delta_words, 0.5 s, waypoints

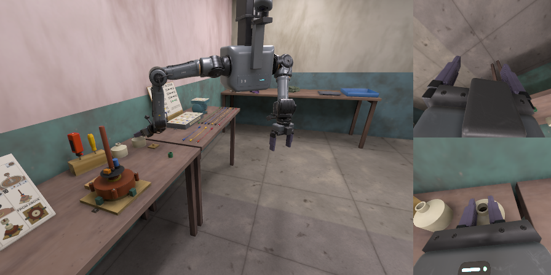R -512 488 1283, -89 38 25, 28 0 96, 28. L 368 426 894, 0 100 0, -93 0 -37, 94. Base. Camera 1374, -1 38 93, 100 3 0

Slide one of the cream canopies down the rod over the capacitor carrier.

R right 8 up 54 near 56 ccw 5 tipright 1 close 28 L right 0 B500500500
